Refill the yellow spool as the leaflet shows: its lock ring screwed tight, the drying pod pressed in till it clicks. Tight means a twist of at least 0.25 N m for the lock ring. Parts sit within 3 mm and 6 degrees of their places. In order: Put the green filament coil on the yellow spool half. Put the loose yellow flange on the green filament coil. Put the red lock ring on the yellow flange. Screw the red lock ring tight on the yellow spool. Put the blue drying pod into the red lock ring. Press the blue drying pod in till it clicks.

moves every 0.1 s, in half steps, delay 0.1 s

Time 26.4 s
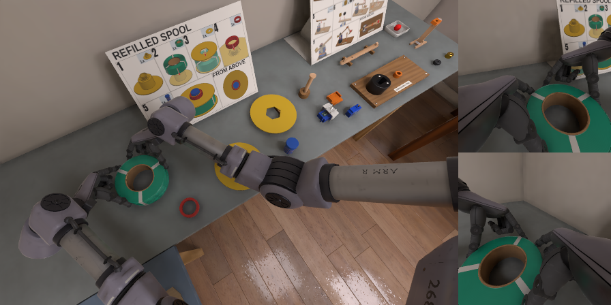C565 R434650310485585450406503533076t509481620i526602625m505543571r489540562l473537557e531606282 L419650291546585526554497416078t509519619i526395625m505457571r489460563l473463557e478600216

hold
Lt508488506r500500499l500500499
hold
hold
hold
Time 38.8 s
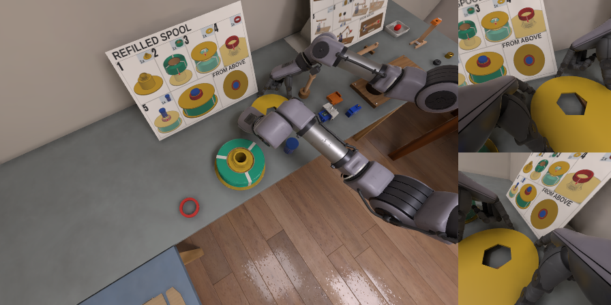C565 R543656380492593465404502527072t514487622i526605625m505543574r489540566l473537559e634602342 L525656350526593524569499428073t514514622i526395624m505457574r489460566l473462559e595612274

Li500501500
Rt502509503i500496501 Lt502493502i499507502m500500499
R498500496t502510503m500500498r500500498l500501498 L502500504i499508502m500500497r500500498l500500498
Rm500500497r500500497l500500498 Li499508502r500500497
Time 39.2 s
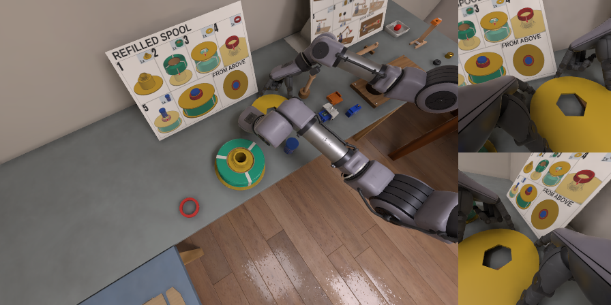C565 R543656380492593465404502527072t513487623i526605625m505543574r489540566l473537559e633602342 L525656351526593524569499428073t513514622i526396625m505457574r489460566l473462559e595612274

R497500495t503507502i500496501m500500497l500500497 L505500504m500500497l500500498
Rm500500497r500500497l500500498 Lt503493503m500500497r500500497l500500498
Rr500501498 Lr500499498
hold
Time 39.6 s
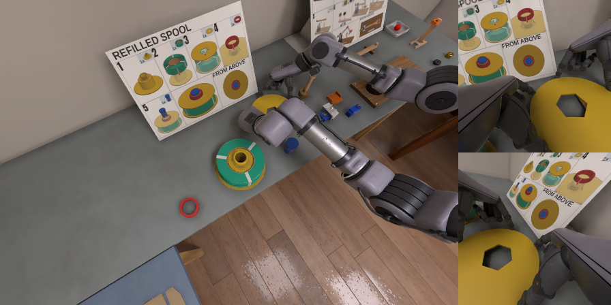C565 R543656380492594466404502527070t512488623i526604625m505543570r489540562l473538556e633602342 L525656351526593524570499428073t512515622i526398625m505457570r489460562l473462556e595612275

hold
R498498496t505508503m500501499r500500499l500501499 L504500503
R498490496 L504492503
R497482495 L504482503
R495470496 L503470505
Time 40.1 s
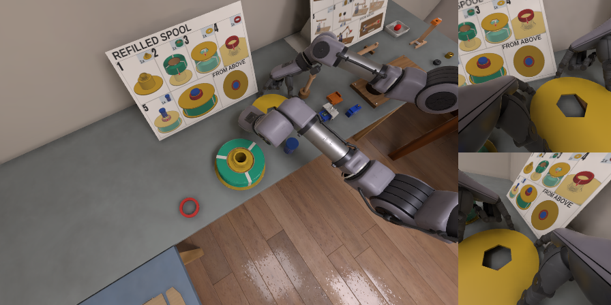C565 R543655380492594466404502527071t512488623i526603625m505544568r488541560l473539555e633602342 L525655351526593524570499428072t512514622i526398625m505457569r489459561l473462556e595612275

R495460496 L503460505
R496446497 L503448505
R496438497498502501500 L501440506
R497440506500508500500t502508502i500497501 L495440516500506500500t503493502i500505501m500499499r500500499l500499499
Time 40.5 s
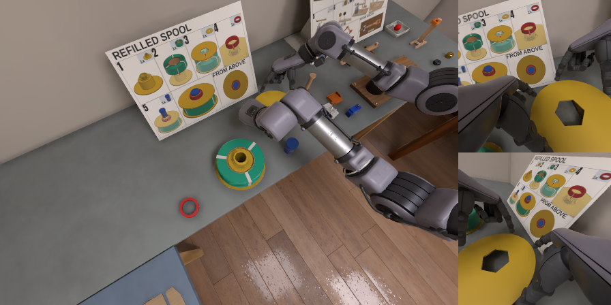C565 R543646379492593465404501527064t515493625i525601626m505544568r488541560l473539555e633602341 L526646351526593524569499428065t514509624i525402626m505457569r489459561l473462556e595611276

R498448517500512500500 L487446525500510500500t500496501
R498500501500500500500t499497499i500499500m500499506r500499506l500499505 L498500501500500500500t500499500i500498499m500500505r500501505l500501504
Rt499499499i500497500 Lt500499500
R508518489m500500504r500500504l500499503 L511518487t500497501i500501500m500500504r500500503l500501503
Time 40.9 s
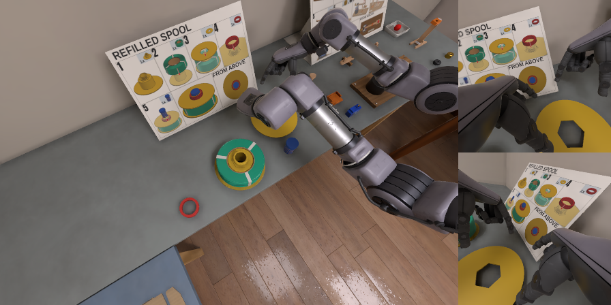C565 R542640381491593466404501529060t515496625i525598626m505543571r489540563l473538558e632601340 L525640353527593524568499427060t515505625i525404626m505457571r489460563l473462557e593608279

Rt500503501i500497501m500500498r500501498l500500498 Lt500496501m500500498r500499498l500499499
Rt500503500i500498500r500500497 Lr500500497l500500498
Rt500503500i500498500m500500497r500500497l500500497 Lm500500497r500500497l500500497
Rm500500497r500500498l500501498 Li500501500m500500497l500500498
